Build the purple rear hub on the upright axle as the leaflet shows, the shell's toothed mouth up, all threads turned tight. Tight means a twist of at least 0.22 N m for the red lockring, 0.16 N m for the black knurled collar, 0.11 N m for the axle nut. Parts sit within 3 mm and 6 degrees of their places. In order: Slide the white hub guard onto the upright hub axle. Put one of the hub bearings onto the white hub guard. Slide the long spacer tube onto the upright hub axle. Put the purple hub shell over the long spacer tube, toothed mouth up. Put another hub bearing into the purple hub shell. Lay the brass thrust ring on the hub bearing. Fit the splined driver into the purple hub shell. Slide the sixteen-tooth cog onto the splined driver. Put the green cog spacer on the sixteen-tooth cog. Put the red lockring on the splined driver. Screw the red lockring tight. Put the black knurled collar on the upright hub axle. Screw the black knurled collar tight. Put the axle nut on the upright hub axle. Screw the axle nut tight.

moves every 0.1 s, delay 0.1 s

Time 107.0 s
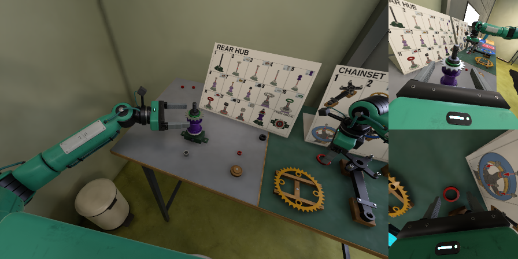C547 R624631343500600500566500575066e655576255 L495604370598511514514499401092e374612298

R498504498
R498504498
R498505498
R499505497
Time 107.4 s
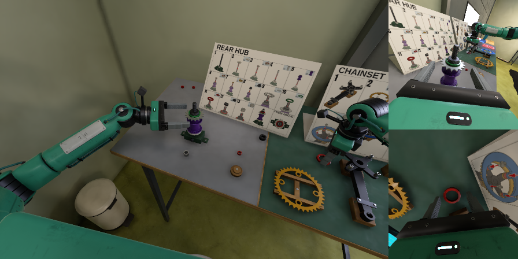C547 R624633343500600500566500575066e655577255 L495604370598511514514499401092e374612298

R499505497
R499504498
R499505498
R499505499
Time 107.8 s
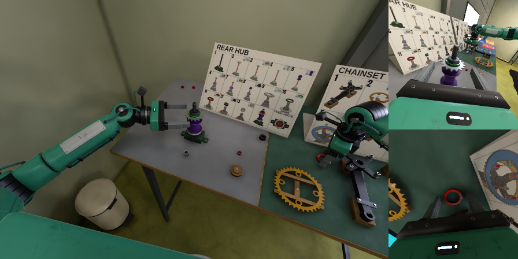C547 R623635342500600500566500575066e655578254 L495604370598511514514499401092e374612298

R499505499
R500499499
hold
hold
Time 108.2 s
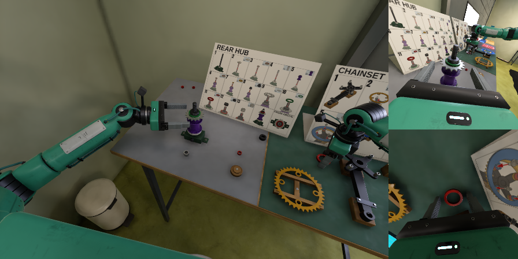C547 R624636342500600500566500575066e655578254 L495604370598511514514499401092e374612298

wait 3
R499498500
R499497500500500500491
hold
hold
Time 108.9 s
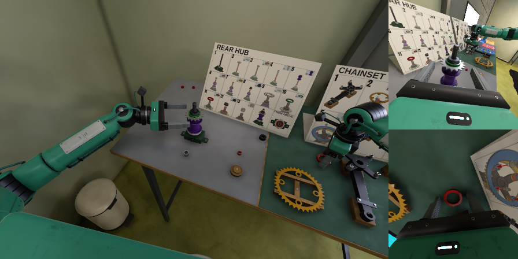C547 R623636342500600500566500575059e655578254 L495604370598511514514499401092e374612298

hold
R500499499500500500460
R500499499500500500460
R499499499501500500490
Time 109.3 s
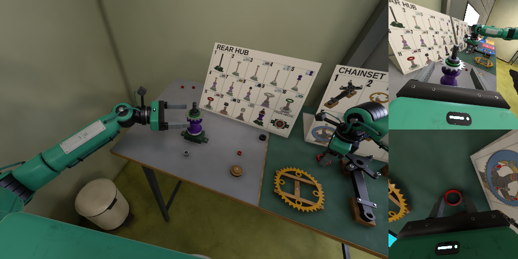C547 R623636342500600500566500575044e655578254 L495604370598511514514499401092e374612298

R499499499501500500490
R500499499500500500490
R500499499
hold
